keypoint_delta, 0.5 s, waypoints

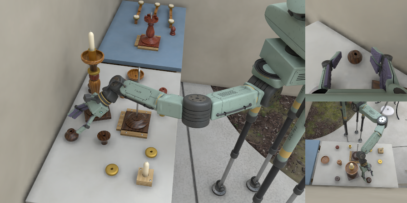R -256 894 844, -72 63 -30, -45 -10 88, 80. Camera 978, 5 66 75, 100 -7 0

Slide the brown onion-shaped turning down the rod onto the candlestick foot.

R477557488498499501499498502
